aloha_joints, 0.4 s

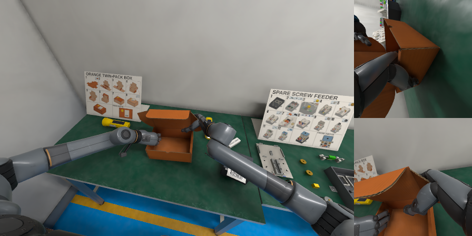R joints 32 39 -53 108 16 -39 105, 597 40 964, 11 80 -60, 99 -16 -3, 59, tips 17 9 124, 27 83 125, 6 85 125, -16 86 121. L joints 26 69 -56 92 -70 18 71, 571 219 839, 66 8 -74, -4 100 7, 4, tips 17 -36 123, 24 -56 123, 6 -56 124, -13 -54 120. Torso joints 683. Base. Head 9 43. Camera 131 13 1444, 72 12 -68, 16 -99 0
[0.460, 1.206, -0.969, 1.614, -1.221, 0.313, 1.242, 0.04, 0.017, -0.036, 0.123, 0.024, -0.056, 0.123, 0.006, -0.056, 0.124, -0.013, -0.054, 0.120, 0.557, 0.672, -0.926, 1.883, 0.280, -0.686, 1.836, 0.61, 0.017, 0.009, 0.124, 0.027, 0.083, 0.125, 0.006, 0.085, 0.125, -0.016, 0.086, 0.121, 0.683, 0.000, 0.000, 0.000, 0.159, 0.750]

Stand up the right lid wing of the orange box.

[0.468, 1.203, -0.976, 1.609, -1.226, 0.312, 1.254, 0.00, 0.022, -0.059, 0.114, 0.024, -0.045, 0.117, 0.006, -0.049, 0.121, -0.013, -0.053, 0.119, 0.621, 0.440, -0.888, 1.708, 0.248, -0.887, 2.040, 0.62, 0.017, 0.009, 0.124, 0.027, 0.085, 0.125, 0.006, 0.085, 0.125, -0.016, 0.085, 0.121, 0.682, 0.000, 0.000, 0.000, 0.162, 0.749]
